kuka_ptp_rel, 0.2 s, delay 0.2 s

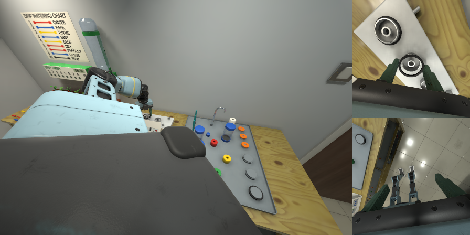R joints 106 39 -56 131 -71 115 -85, 325 -168 348, 0 0 -100, 0 -100 0, 110. L joints 82 98 -102 60 -64 59 -133, 193 796 65, 0 -1 -100, 100 6 0, 57. Torso joints 460. Base. Head 66 39. Camera 115 78 607, 32 71 -63, 91 -41 0

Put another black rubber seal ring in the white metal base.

L: PTP_REL {A1 -0.36, A2 -0.59, A3 -0.77, A4 -0.53, A5 0.95, A6 -0.80, A7 -0.44}
L: GRIP(52.5)
